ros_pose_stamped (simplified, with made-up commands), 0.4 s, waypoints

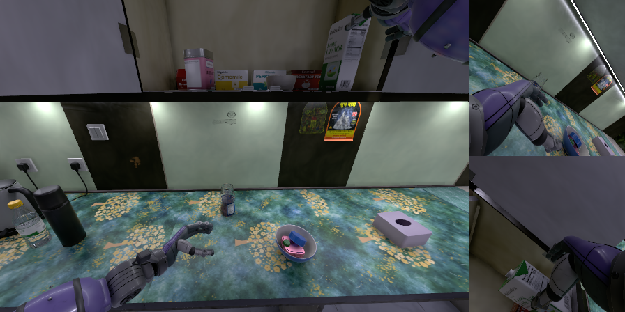R 616 -348 1552, 99 -7 -12, -7 -100 0, 83, tips 15 -2 124, 21 96 125, 4 96 125, -12 97 122. L 507 69 969, 13 -97 -21, -99 -14 0, 78, tips 15 0 124, 21 -93 125, 4 -93 125, -12 -94 122. Camera 151 -2 1411, 92 -2 -40, -3 -100 0
right_pose: {position: {x: 0.6164, y: -0.3484, z: 1.5515}, orientation: {x: 0.748, y: -0.027, z: 0.663, w: 0.025}}
right_gripper: {position: 0.0834}
right_thumb: {thumb_x: 0.0150, thumb_y: -0.0025, thumb_z: 0.1243}
right_index: {index_x: 0.0208, index_y: 0.0960, index_z: 0.1252}
right_middle: {middle_x: 0.0040, middle_y: 0.0959, middle_z: 0.1253}
right_ring: {ring_x: -0.0124, ring_y: 0.0968, ring_z: 0.1216}
left_pose: {position: {x: 0.5074, y: 0.0686, z: 0.9686}, orientation: {x: 0.586, y: -0.510, z: 0.475, w: 0.413}}
left_gripper: {position: 0.0777}
left_thumb: {thumb_x: 0.0152, thumb_y: -0.0004, thumb_z: 0.1245}
left_index: {index_x: 0.0210, index_y: -0.0930, index_z: 0.1252}
left_middle: {middle_x: 0.0041, middle_y: -0.0932, middle_z: 0.1253}
left_ring: {ring_x: -0.0124, ring_y: -0.0942, ring_z: 0.1216}

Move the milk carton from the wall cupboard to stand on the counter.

right_pose: {position: {x: 0.7226, y: -0.3582, z: 1.5437}, orientation: {x: 0.749, y: -0.001, z: 0.663, w: 0.002}}
right_thumb: {thumb_x: 0.0152, thumb_y: -0.0027, thumb_z: 0.1241}
right_index: {index_x: 0.0208, index_y: 0.0958, index_z: 0.1249}
right_middle: {middle_x: 0.0040, middle_y: 0.0961, middle_z: 0.1253}
right_ring: {ring_x: -0.0125, ring_y: 0.0966, ring_z: 0.1216}
left_pose: {position: {x: 0.5076, y: 0.0687, z: 0.9687}, orientation: {x: 0.586, y: -0.510, z: 0.475, w: 0.413}}
left_thumb: {thumb_x: 0.0152, thumb_y: -0.0001, thumb_z: 0.1245}
left_middle: {middle_x: 0.0041, middle_y: -0.0933, middle_z: 0.1253}
left_ring: {ring_x: -0.0125, ring_y: -0.0941, ring_z: 0.1216}
